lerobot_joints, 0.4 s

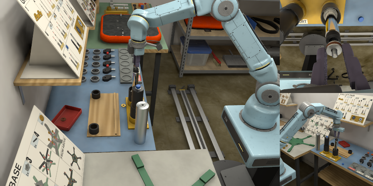R joints 29 37 21 77 -37 81 -42, 618 -163 249, 0 0 -100, 21 -98 0, 23. Torso joints 470. Camera 740 858 848, -11 -80 -59, -99 10 6
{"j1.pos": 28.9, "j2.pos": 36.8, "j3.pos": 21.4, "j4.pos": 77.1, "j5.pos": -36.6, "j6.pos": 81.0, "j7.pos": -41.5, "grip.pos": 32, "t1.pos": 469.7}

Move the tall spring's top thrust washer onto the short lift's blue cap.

{"j1.pos": 28.6, "j2.pos": 35.9, "j3.pos": 21.2, "j4.pos": 74.7, "j5.pos": -37.4, "j6.pos": 84.9, "j7.pos": -43.6, "grip.pos": 26, "t1.pos": 469.7}
